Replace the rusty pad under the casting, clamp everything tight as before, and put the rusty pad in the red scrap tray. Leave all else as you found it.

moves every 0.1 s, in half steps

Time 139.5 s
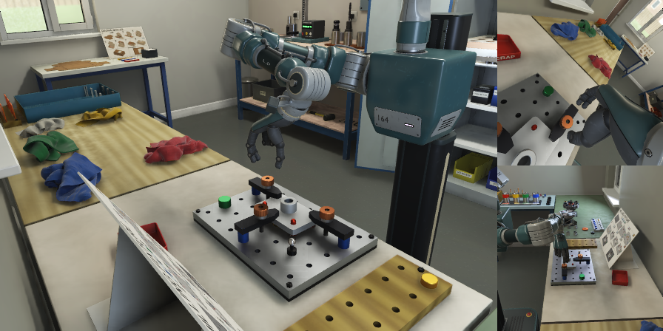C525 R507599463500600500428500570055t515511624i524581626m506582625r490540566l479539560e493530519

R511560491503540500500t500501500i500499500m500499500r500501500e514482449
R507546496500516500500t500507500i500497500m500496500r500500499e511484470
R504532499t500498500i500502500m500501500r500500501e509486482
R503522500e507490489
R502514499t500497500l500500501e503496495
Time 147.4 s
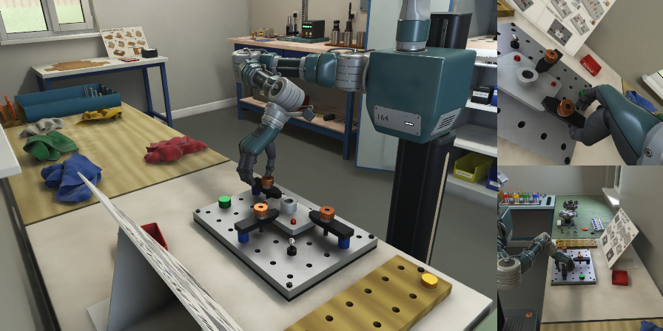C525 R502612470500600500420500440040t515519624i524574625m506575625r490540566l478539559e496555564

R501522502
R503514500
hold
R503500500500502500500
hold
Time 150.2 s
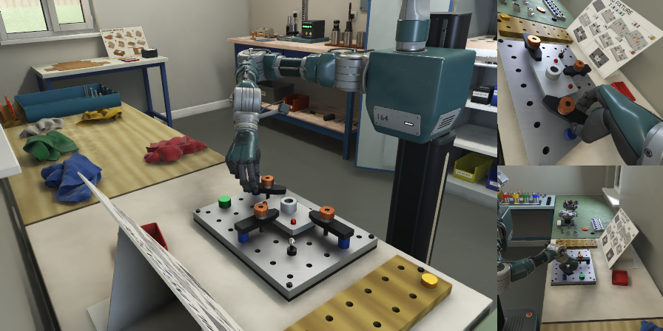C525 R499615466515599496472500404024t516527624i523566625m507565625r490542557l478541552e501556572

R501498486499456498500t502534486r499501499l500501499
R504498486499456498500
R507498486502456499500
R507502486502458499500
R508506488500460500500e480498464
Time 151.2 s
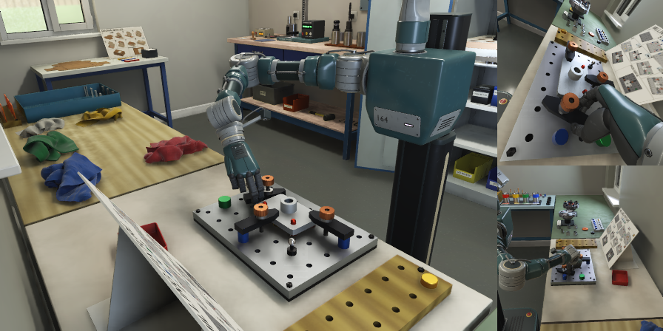C525 R499620461515599504527500404024t515527624i523565625m507565625r489543556l478542551e495558560

R507508502495500519500
R507500502497500518500
hold
hold
Rt503529489i498485495m499486494
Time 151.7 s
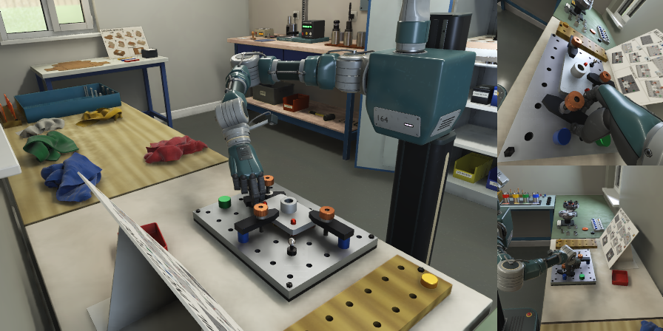C525 R499621461505600502527500404024t515527624i523565625m507565625r489543556l478542551e495558562

R504496502t501513497i499493498m499494498
Rt500499500i500501500m500501500
Rt500499500i500501500
Rt500499500i500501500m501501500
R503496500t500499500i500502500m500502500
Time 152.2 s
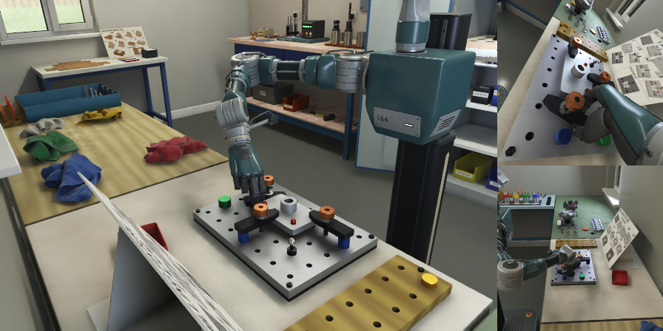C525 R499621461505600502527500404028t515524624i523568625m507567625r489543556l478542551e495558562

R503488500t500496500i500504500m500504500r500500501
R503474500i500504500m500504500r501497503l500500503
R503448500t500498500i500502500m500502500r500498506l500499504
R503426500500502500500r500499504l501497506
R503414495500510500500t500501500r500500506l501498503e504468505
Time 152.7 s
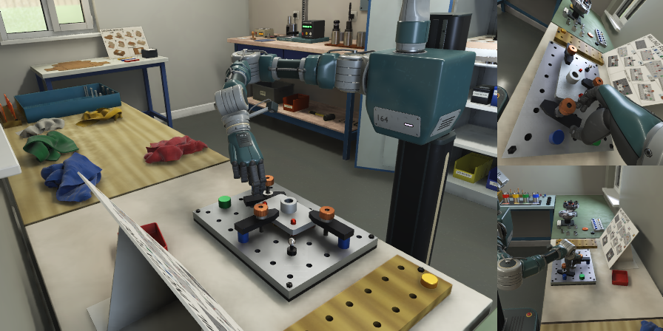C525 R499611461505600502527500404036t515521624i523572626m507572626r490540561l478541555e496555563

R505416491501524502500r500501504l500500502
R506438479503548503500l500500502
R507464471503570503500r500500502
R506482466501580502500
R506490464501582502500l501500501
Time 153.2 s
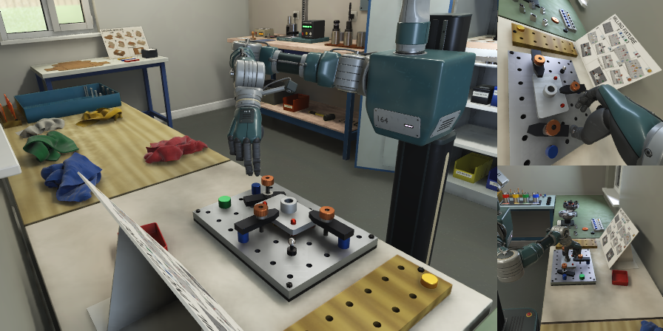C525 R500597455503600502480502402035t515522624i523572626m507572625r490540565l478540558e495547560

R506496464501584502500
R508498460501590502500l501499501
R508498460501596502500
R509500458500600503500
R508500457500604503500
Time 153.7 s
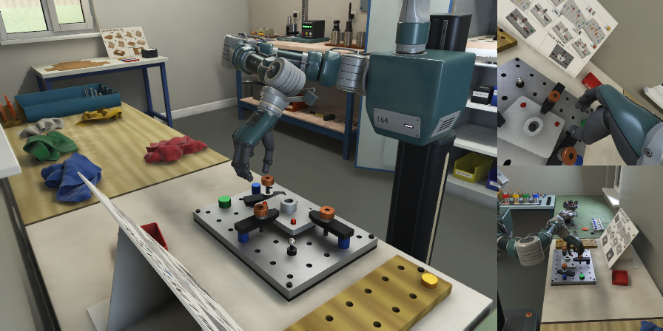C525 R501596446503600501420503441035t515522624i523572626m507572625r490540566l479539559e490541535

R508500457501606502500e506482351
R511502457503604500500e524462354
R511504457503604500500e546434362
R509504458501604502500e565420372
R508510460500600503500e562452388
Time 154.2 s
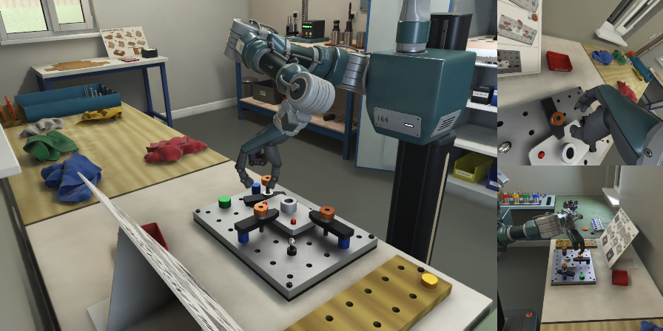C525 R502597435501600500405501531035t515522624i523572626m507571625r490540566l479539559e499528499

R506522461500592503500e545502407
R504530473500562500500
R503530487500530500500
R503518500500510500500
hold
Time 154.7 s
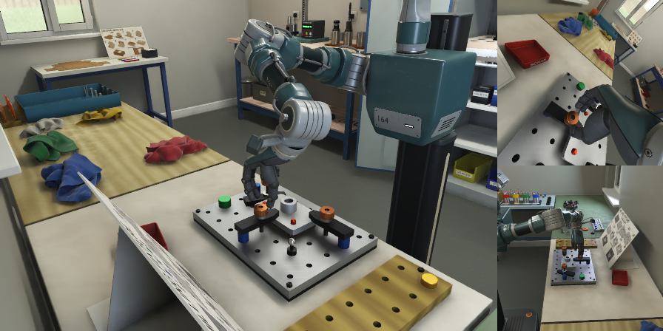C525 R502603428500600501437499578035t515522624i523572626m507571625r490540566l479539559e505530484

hold
hold
R502504499t500498500i500502500m500502500
R502510499t500497500m500503500
R502518499
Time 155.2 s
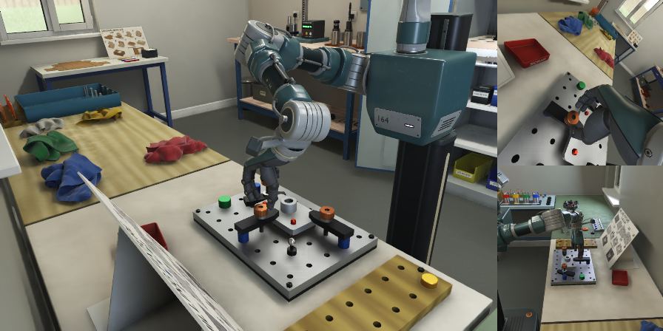C525 R502605428500600500437500578038t515521624i523573626m507573626r490540566l479539559e505531484

R502522499
R503520500
R503514500
hold
hold
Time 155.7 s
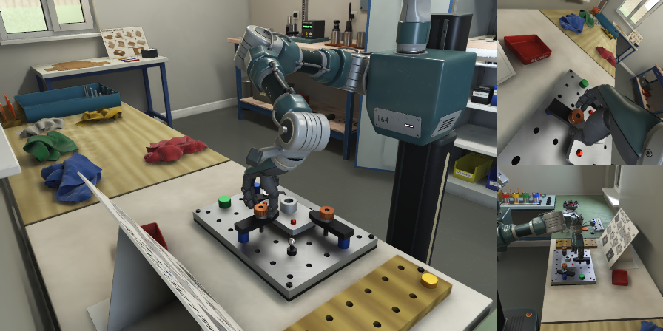C525 R502609428500600501437499578040t515519624i523574626m507574626r490540566l479539559e504534484

hold
Rt500505500i500495500m500494500
R502500499
Rt500505500i500494500m500494500
Rt500504500i500494500m500494500
Rt500504500i500499500m500499500
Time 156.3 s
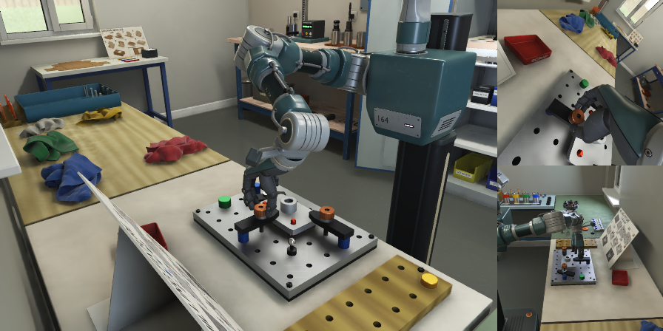C525 R502609428500600501437499578029t515525624i523568626m507568626r490540566l479539559e504534484

Rt500504500
Rt501509498i500494498m499494498r500500499l500500499
R503500500498496501500t502518495i499487497m499488496r500500497l500500498
R501500502498480501500t503526491i498483495m499484494l501500497
R502498499500458500500r500500497
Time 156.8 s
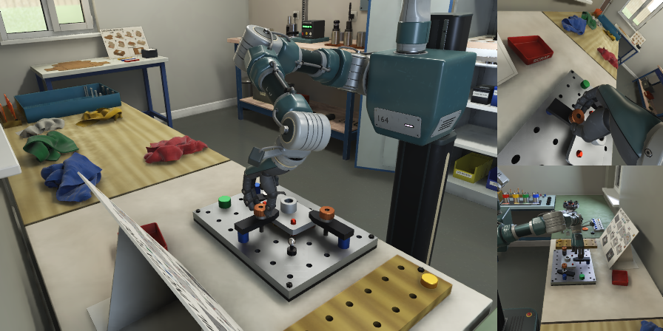C525 R502609428499600500433500574024t515527624i524567625m506566625r490540564l479539557e504533485

R502498499501430502500t502527490i498484495m500485494r500500497l501501497e492476528
R502498499501408502500
R502498499501396502500r500500497l500500498
R503498497500394500500r500500497l500500498e475478576
R503496497500394500500
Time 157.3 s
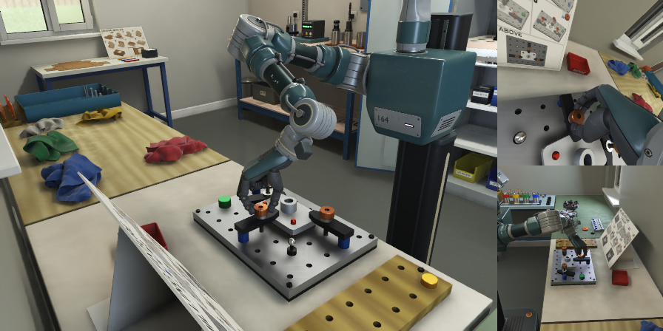C525 R502609428500600500400500502024t514527624i524566625m507566625r490540559l479540554e499527498

R503496497501396502500
R503496497500396503500t504528490r500501498l500501498e475506594
R503496497500396500500
R503496497500396500500e486508585
R504498499500400500500m499486494r499501499l500501499e496496564
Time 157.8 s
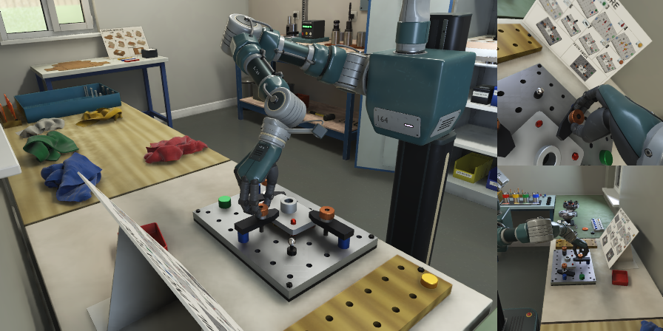C525 R502609428500600501433501426024t514527624i524565625m507565625r490541557l479541551e493528521

R504498499500414500500
R504498499500428500500e501496523
R504498499498436501500r500502499e493522519
R505496496498440501500e479564525
R504496499500438500500e474594525
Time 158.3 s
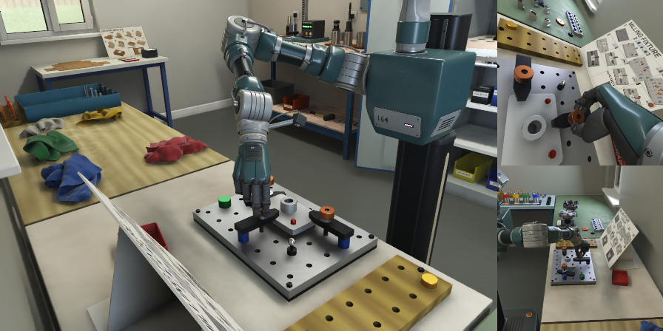C525 R502609428499600500502501400024t515526624i524565625m506565625r490543556l478542551e492532529

R504498499500436500500e478602514
R504498499500430500500e483606496
R503498500501416502500e490606472
R503498500501402502500
R504498502500396500500
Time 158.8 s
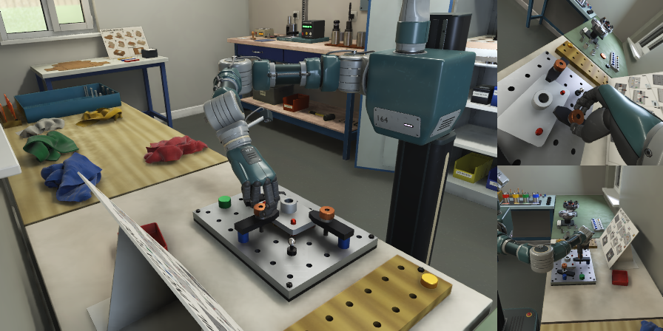C525 R502609428499600500559501419024t515526624i524565625m506565625r490543556l478542551e488557524

R506498500500398500500
R506498500502416499500
R504498502503442500500e511500441
R504498502501470502500
hold
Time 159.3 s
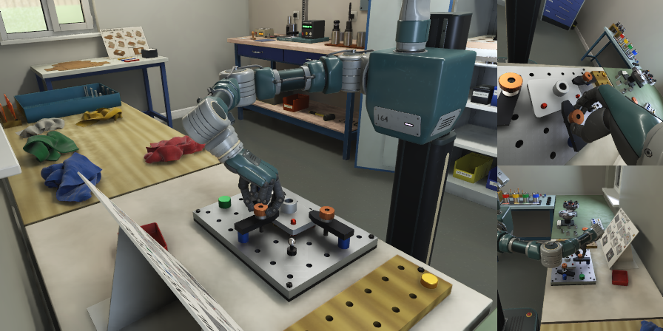C525 R502609428500600500598500478024t515526624i524565625m506565625r490543556l478542551e490560509

R504498502501498502500
hold
Rt502521494i498489497m500491497
Rt500506499i499497499m500497499
R503496500t500499500i500501500m500501500
Rt500499500i500501500m500501500
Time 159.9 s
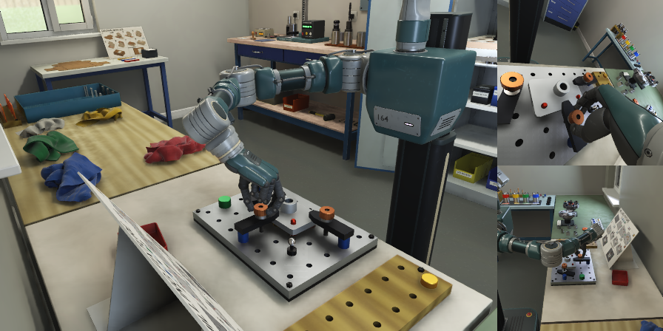C525 R502609428500600500598500480027t515524625i524566625m506566626r490543556l478542551e490560508

Rt500499500i500502500m500502500
Rt500499500i500502500m500502500
Rt500495500i500506500m500507500r500499502l500499501
Ri500506500m500507500r500498504l500499503
R503500500500504500500l501498506
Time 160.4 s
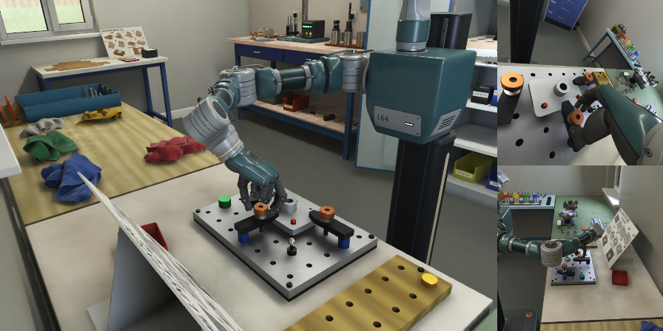C525 R502608428500600500598500480037t515520625i524572626m506572626r490542557l478541552e490560508

R503500500500518500500t500499500r500499506
R503502500500538500500l500500502
R501500502500564500500r500500504l500500502
R499500498498578501500r500500502
R491498492498568501500r500500502e494482552
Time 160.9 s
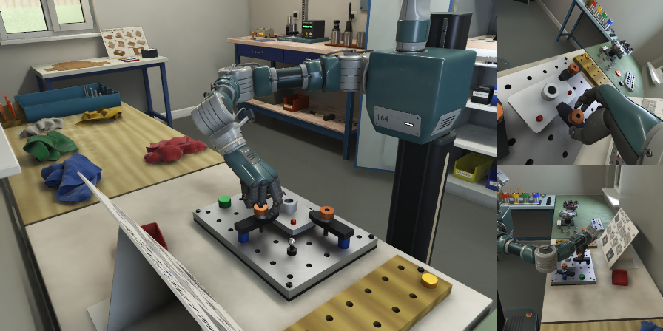C525 R502609428499600500577501437040t515519625i524574626m506574626r490541564l478539557e489560519

R484498484499550498500l500500502e498480525
R476500478500532500500r500500502
R474508478500520500500
R481518484500512500500l501500501
R489524491498508501500
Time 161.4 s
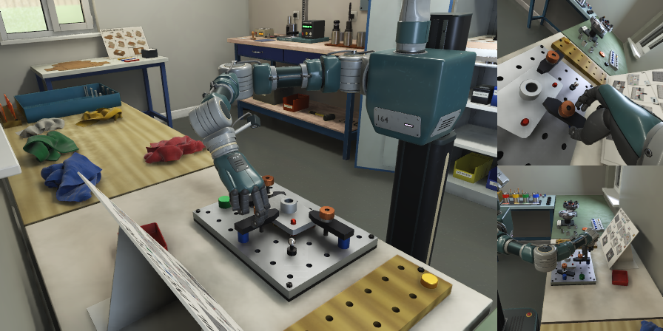C525 R496611423500600501561500421040t515519625i524574626m506574626r490541566l478539559e488558521

R497524497
R502518499
R503510500
hold
hold
Rt500502500i499499500m500498500
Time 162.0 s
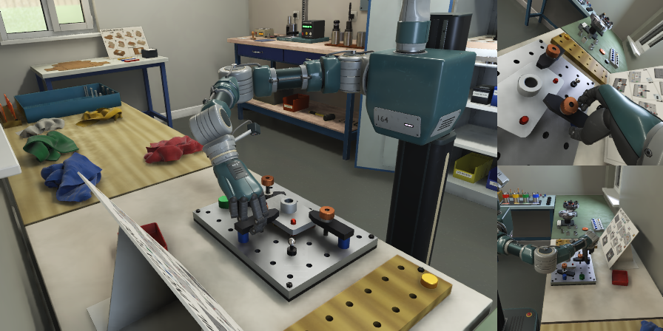C525 R495615423499600500560500420040t515519625i524574626m506574626r490541566l479539560e488560521

Rt500506500i499494500m500494500
hold
Rt500506500i500494500m500494500
Rt500505500i500494500m500494500
Rt500505500i500499500m500498500
Rt500509498i500495499m500495498r500500499l500500499
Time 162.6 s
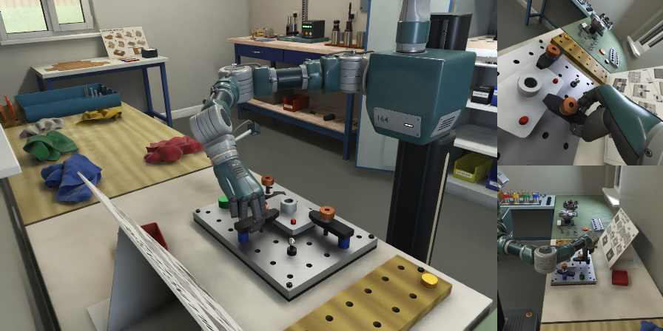C525 R495615423499600500560500420027t515525625i524567626m506567626r490541566l479539560e488560521

Rt502523493i499489497m500489495r500500497l500500498
Rt504534486i498482494m499483492l500500497
R506498498502494499500t504535484i497481493m499482491r500500497
R506498495505484496500t504536484i497480493m499480491r500500497l501501498
R508496491506472492500r500500497l501501498
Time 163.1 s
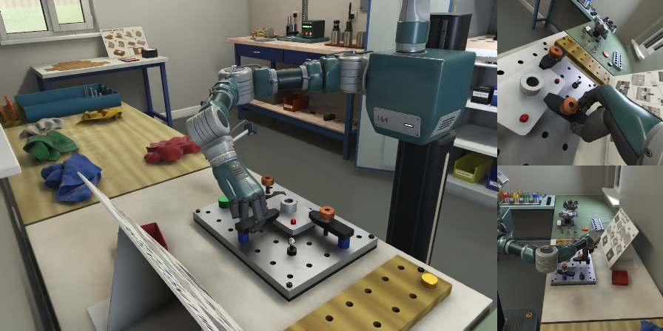C525 R496615422501600502566501425024t516528624i523567626m505566625r490541562l479540556e489561519

R509496489508462491500m500481492r500500497l501501498
R512498490509458492500i498480493r500500497l500500498
R514496491509456495500e516498432
R515496493509456495500r500501497l500500498e519494429
R515498493509458495500
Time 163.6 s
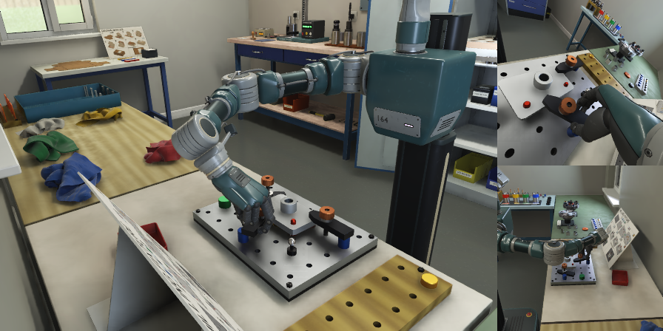C525 R498615420505599511590500456024t515527624i524566626m506566625r490541558l479540553e492562502

R516498494509458498500
R517498496509458498500r499501498l500501499
R516498497507456499500
R517498499504456499500
R518498500501456502500
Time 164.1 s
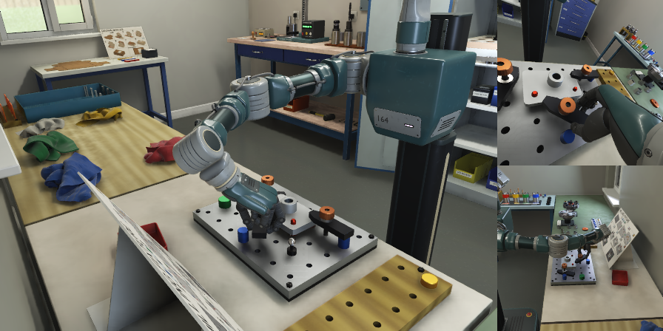C525 R501615419501599517600500494024t515527624i524566625m506566625r490542556l478541552e499562487

R517498501501458502500
R517500501501458502500e525492461
R515504503501460502500e523496465
R513510503501470502500e518500472
R508518504500486500500
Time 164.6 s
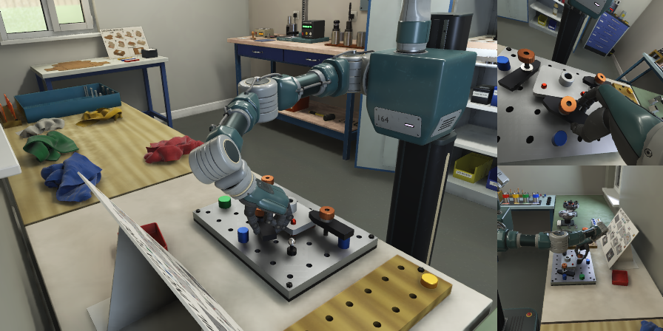C525 R504616420495599516597501526024t515527624i524566625m506566625r490542556l478541552e503562479

R503520503
R501520502499500498500
R501516502493500498500
R501508504482500497500
R501500504481500495500
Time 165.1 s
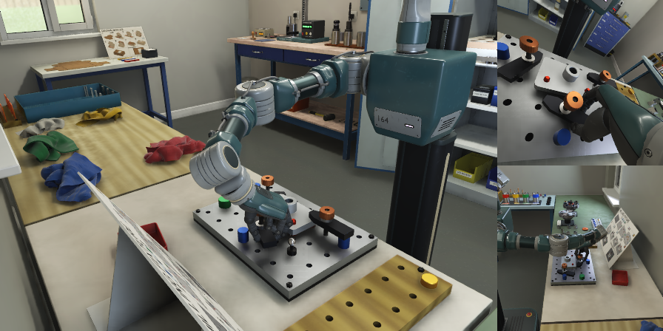C525 R504621420497600507596501527024t515527624i524566625m506566625r490542556l478541552e502564482

hold
hold
R503498500t503527491i498486496m499487496r500501500
Rt501508498i499496499m500496499r500501500
Rt500499500i500501500m500501500r500499500
R503498500t500499500i500501500r500499500
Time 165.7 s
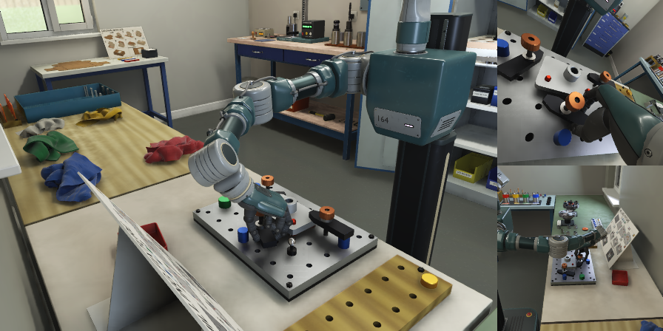C525 R504621420498600505596500527026t515526625i524567626m506567626r490542556l478541552e500565484

Rt500499500i500502500m500502500
R503496500t500498500i500502500m500502500
R503488500t500495499i500505499m500505499r500500502l500499501
R503474500t500496500i500503500m500503500r500499504
R503448500t500499500i500501500m500501500r500499503l501498505
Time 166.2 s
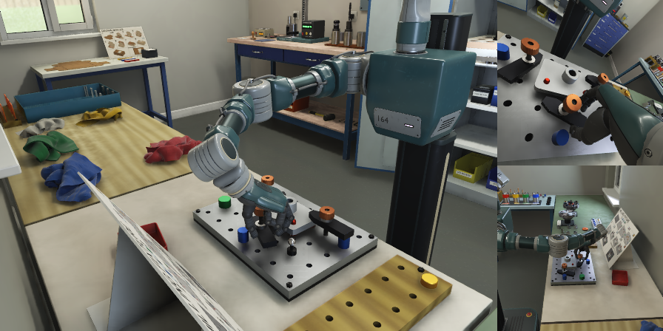C525 R504617420498600505596500527037t515521624i524572625m506572625r490541559l478540553e500564484

R504426502500502500500r500499506l500500504e497460505
R508416501498510501500l500499503
R511418501498524501500r500500504l500500502
R520438502498556501500r500500502
R528460502498584504500r500500502l501500502e464480585
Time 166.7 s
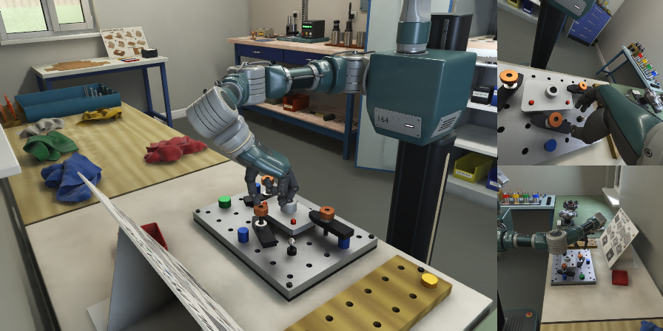C525 R506599420498600505600502507035t515522625i524571626m506571626r490540565l478540557e496555491

R532480504498598504500e464482603
R537490503495602504500e470484601
R538498502494604502500l500500501e479480596
R537498503494602502500
R533500501496592501500e497450562
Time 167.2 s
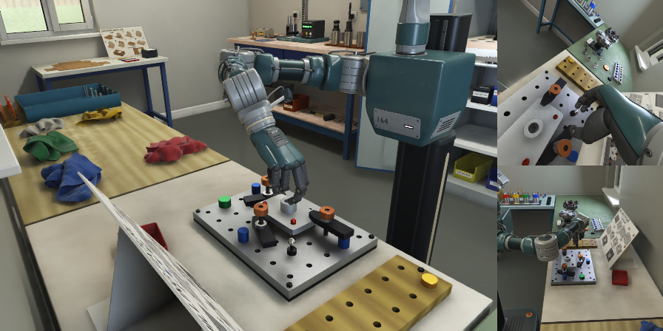C525 R515597421498600504566505425035t515522625i524571626m506571626r490540566l479539559e489548516

R530500501496582501500e505438537
R528500500496576501500e511434519
R528500502497574500500e514442507
R527498501497572500500e518440490
R527500501498572501500e521444475
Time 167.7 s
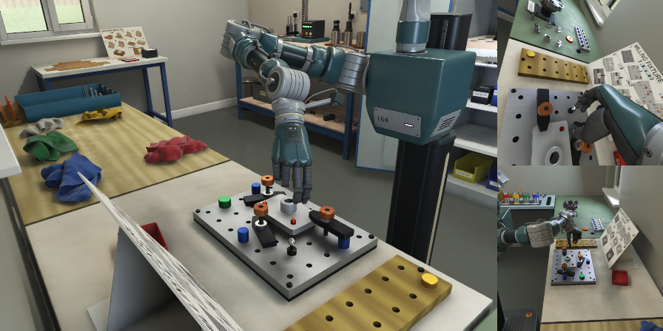C525 R522597422499600502496502400035t515522625i524571626m506571626r490540566l478539559e492531520

R528500500498576501500e520454462
R530500501497580500500e522468448
R531500503497588500500e527470430
R535500502497596500500e538468408
R538502502498600501500e549472394
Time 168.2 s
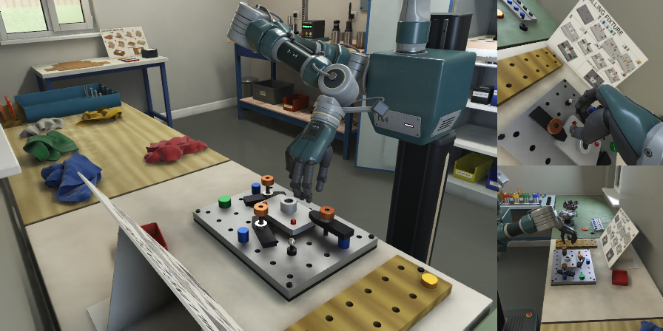C525 R530597423500600501426501433035t515522625i524571626m506571626r490540566l478539559e500521504

R538504502498602501500e555482391
R537514503497602500500e556498396
R534524503499596498500e551514405
R525530502502568499500
R514528501502536499500
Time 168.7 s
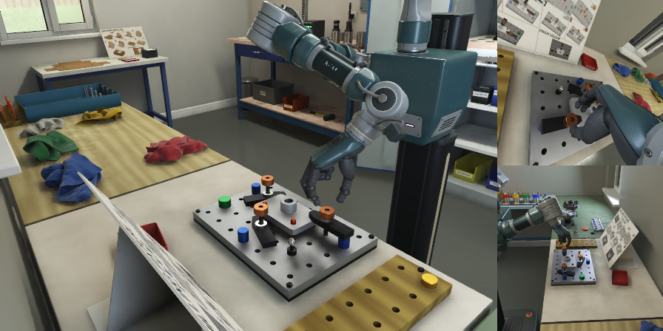C525 R537602423499600500400499502035t515522625i524571626m506571626r490540566l478539559e512521480

R507520502500514500500
hold
hold
hold
R501504502t500497500i500503500m500503500
R500510500
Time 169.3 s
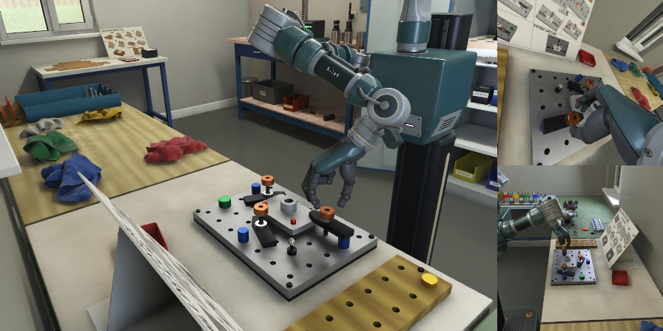C525 R537604423499600500400499506036t515521625i524572626m506572626r490540566l478539559e513523478

R502518499t500498500
R502522499
R503520500
R501514502
R503506500
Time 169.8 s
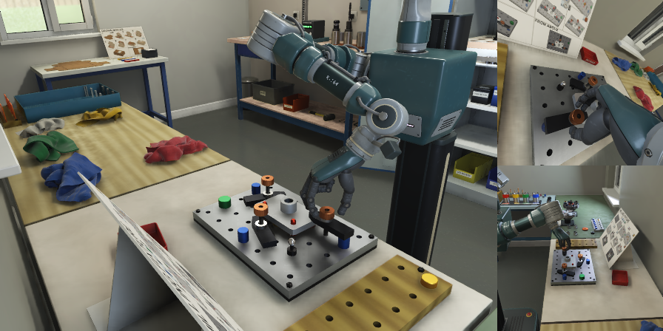C525 R537609423499600500400499506040t515519624i524574626m506574626r490540566l478539559e513526476

R503502500
hold
hold
Rt500506500i500494500m500494500
hold
Rt500506500i500494500m500494500
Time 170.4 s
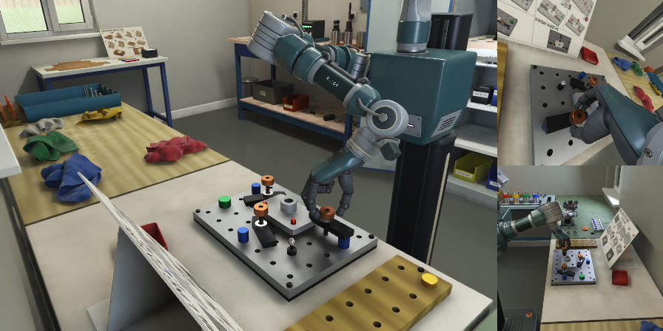C525 R537609423499600500400499506032t515523625i524570626m506570626r490540566l478539559e513526476

Rt500505500i500494500m500494500
Rt500504500i500499500m500499500
Rt500505499i500497499m500497499
Rt501516495i499492497m499492496r500500498l501500498
Rt503525491i498486496m499486494r500500497
R501498502500490500500t503527490i498486496m499485494l501500497
R501498502500470500500t503527490i498485495r500500497
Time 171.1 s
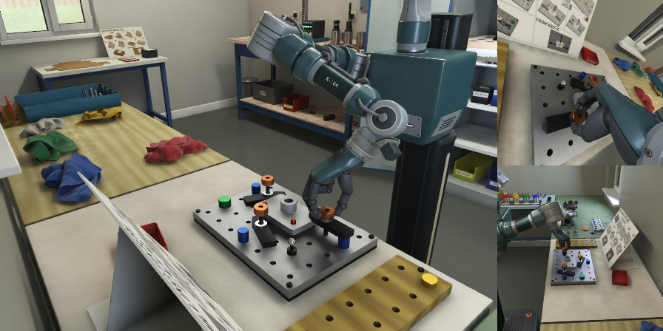C525 R537609423499600500400499503024t515528624i524567625m506567625r490540564l479539557e512526477

R501498502500442500500i498485496r500500497l500500498e480484538
R500498500500416500500r500500497l500500498
R500498500501402502500r500500497l500500498
R500498500501396502500e454494585
R502498499500394500500t501527490r500501497l500501498
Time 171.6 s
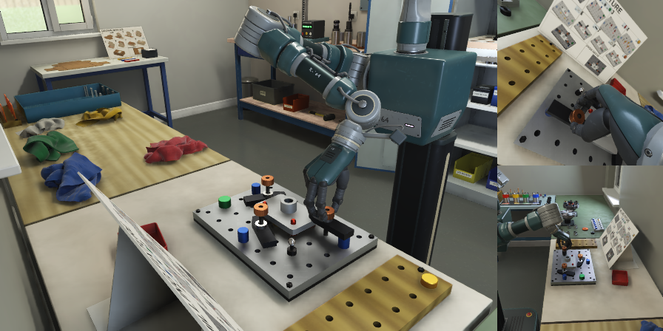C525 R537609423500600501425500434024t516527624i524566625m505566625r490540560l479540554e504523492

R502498499500394500500e458506593
R502498499498400501500
R502498499500406503500r500501499l500501498e485490563
R502498499501414502500e508462535
R502498499502430499500
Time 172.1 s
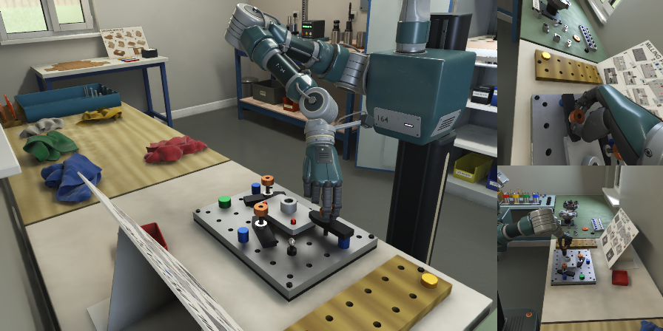C525 R537609424499600501504501400024t515528624i524566625m505566625r490541557l478541551e499521509

R500498497500446500500r499501499e505486506
R500498497500452500500e479536515
R500498497500452500500e460580523
R500498497500444500500e451622526
R502498499500434500500e459640511
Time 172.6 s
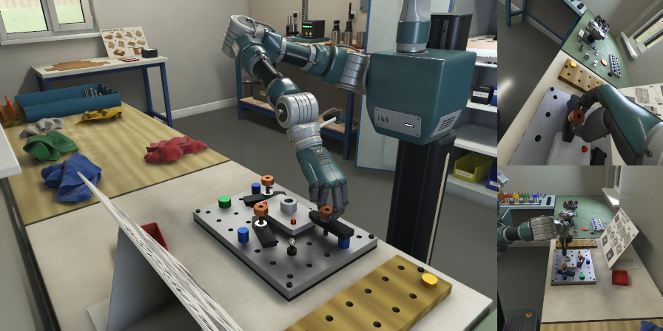C525 R537609423499600500550500413024t516527624i524566625m505566625r490542556l478541551e493532513

R502498499502426499500e475628495
R502498499503414500500
R502498499503400500500
R502498499503394500500e518540422
R503498500502394499500t499527490m501488495r500501499
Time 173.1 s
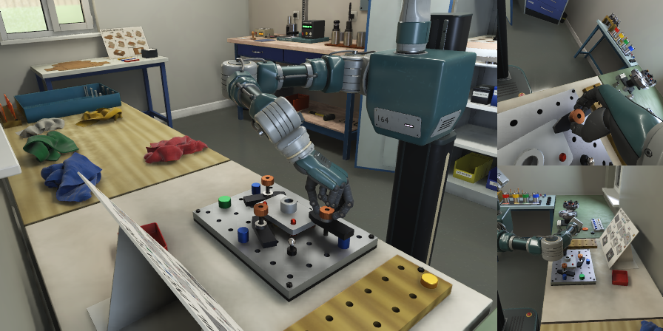C525 R537609423499600500597501477024t516528624i525566626m505566625r490542556l478541551e492555503

R503498500501394502500e533516409
R503498500501394502500e541502408
R506498500503412500500
R506498500504436502500
R506498500501464502500
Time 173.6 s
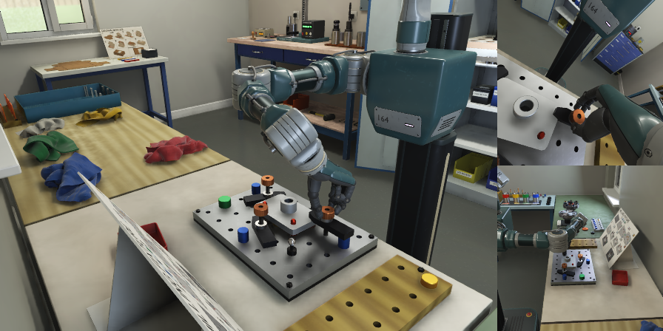C525 R537609423500600499586500551024t515528624i525566626m507567625r490543556l478541551e500556484

R506498500501486502500
hold
hold
Rt501516496i498492498m500493498
R504496502t500502500i500499500m500499500
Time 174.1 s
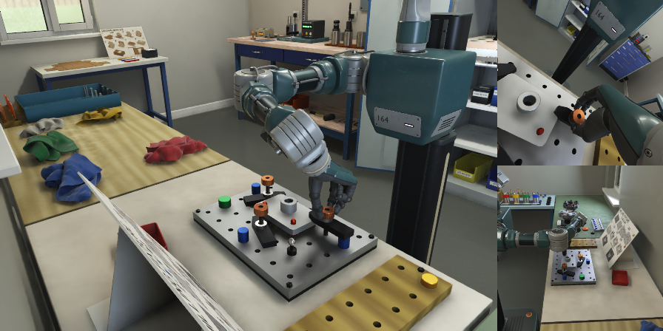C525 R537609423500600500580500559025t514527624i525566626m507567625r490543556l478541551e501557483

Rt500499500i500501500m500501500
Rt500499500i500502500m500502500
Ri500502500m500502500e503482495
R504498499t500499500i500503500m500503500
R509500492t500494499i500507500m500507500r500499502l500499501
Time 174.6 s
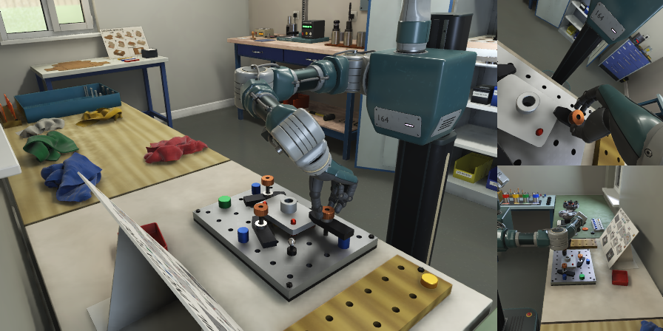C525 R537609423500600500580500560032t515523625i525569626m507570626r490543556l478541551e501555483

R513502484t500493499i499506500m500505500r500498506l501498505e511496483
R519504476t500496500r500499505l500499504
R522506471r500499503l501499506
R520516478m499500500r500500502
R512524487t501501500r500500502l501499504
